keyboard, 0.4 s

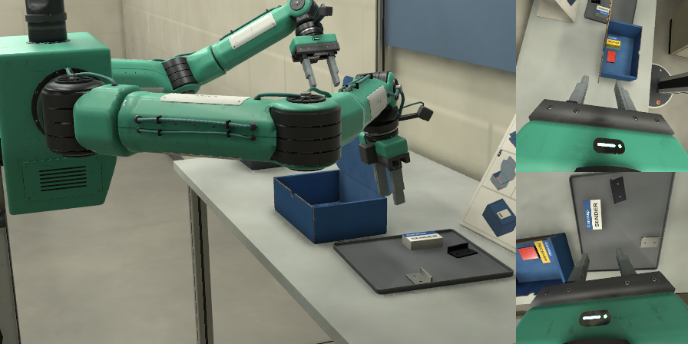R 244 473 1529, 17 98 8, 34 2 -94, 51. L 150 322 1970, 20 79 -58, -95 1 -32, 50. Base. Camera 602, -1 27 96, 100 3 0

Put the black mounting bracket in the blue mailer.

R> d78 f23 s17 q1
